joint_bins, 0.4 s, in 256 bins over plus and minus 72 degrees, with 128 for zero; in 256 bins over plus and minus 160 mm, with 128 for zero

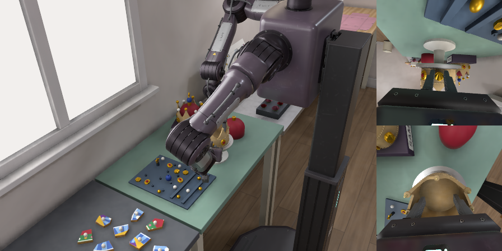R joints 93 2 -128 101 -52 -4 75, 352 7 120, 0 0 -100, -93 -38 0, 70. L joints 27 64 -95 107 13 16 32, 321 84 105, 35 -85 -40, 93 36 4, 22. Torso joints 858. Base. Camera -296 1084 966, 49 -68 -54, -83 -56 -5

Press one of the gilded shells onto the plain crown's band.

128 128 128 128 128 128 128 163 128 126 128 128 128 126 128 46 128 128 128 128
